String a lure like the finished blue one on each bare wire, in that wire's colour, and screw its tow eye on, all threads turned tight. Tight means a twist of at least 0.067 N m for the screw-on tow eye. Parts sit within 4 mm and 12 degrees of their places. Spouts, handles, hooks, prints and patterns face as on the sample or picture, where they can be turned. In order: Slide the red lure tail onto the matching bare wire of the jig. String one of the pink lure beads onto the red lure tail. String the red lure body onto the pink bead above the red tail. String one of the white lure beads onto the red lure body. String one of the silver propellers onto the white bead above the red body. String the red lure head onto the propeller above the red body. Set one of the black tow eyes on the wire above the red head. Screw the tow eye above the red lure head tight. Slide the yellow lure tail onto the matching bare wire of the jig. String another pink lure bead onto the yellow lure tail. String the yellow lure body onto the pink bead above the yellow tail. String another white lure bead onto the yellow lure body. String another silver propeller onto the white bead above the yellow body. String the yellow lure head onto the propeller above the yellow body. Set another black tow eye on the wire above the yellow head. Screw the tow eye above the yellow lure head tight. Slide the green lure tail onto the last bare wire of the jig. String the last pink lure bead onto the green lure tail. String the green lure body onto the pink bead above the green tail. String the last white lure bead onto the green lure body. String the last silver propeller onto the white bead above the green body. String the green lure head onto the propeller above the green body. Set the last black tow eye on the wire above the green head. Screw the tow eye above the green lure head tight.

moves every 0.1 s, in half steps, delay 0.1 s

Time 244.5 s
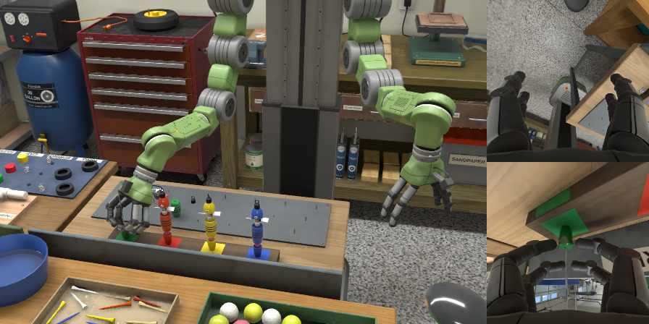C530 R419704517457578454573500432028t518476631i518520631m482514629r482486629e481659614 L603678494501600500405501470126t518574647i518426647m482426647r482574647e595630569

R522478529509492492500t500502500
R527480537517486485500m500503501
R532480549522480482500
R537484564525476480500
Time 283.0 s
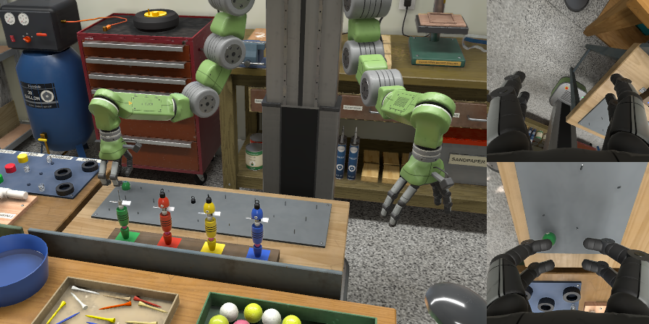C530 R404706581500600500481500402042t518471631i518529631m482529630r482471631e468657623 L603678494501600500405501470126t518574647i518426647m482426647r482574647e595630569

R493522535
R496512521
R500506512
R501502506
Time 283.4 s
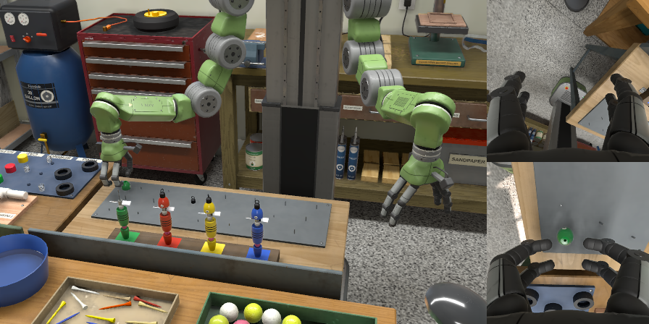C530 R402712589500600499483499401042t518471631i518529631m482529630r482471631e470659626 L603678494501600500405501470126t518574647i518426647m482426647r482574647e595630569

hold
hold
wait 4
R500498500
hold
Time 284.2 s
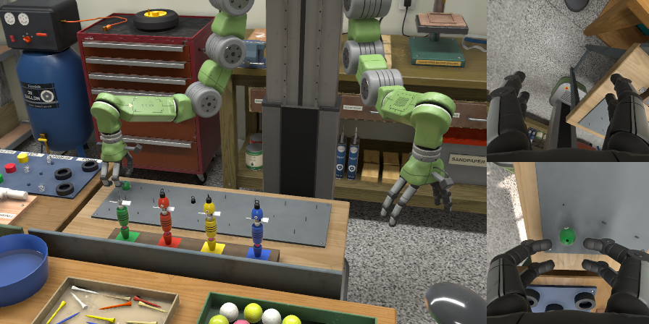C530 R402712590500600500483500401042t518471631i518529631m482529630r482471631e470659626 L603678494501600500405501470126t518574647i518426647m482426647r482574647e595630569

hold
hold
R499506503
R496514505
R495528508
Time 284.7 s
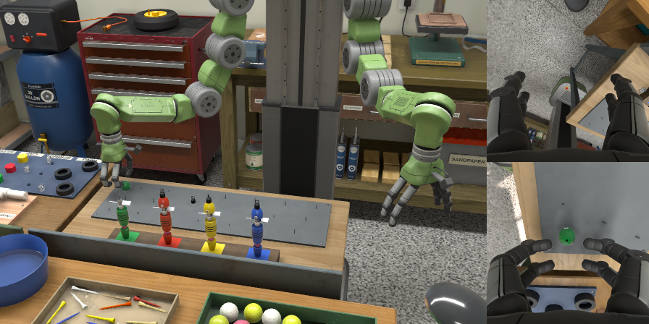C530 R402713590500600500483500401042t518471631i518529631m482529630r482471631e470659626 L603678494501600500405501470126t518574647i518426647m482426647r482574647e595630569

R497534507
R499526503
hold
hold
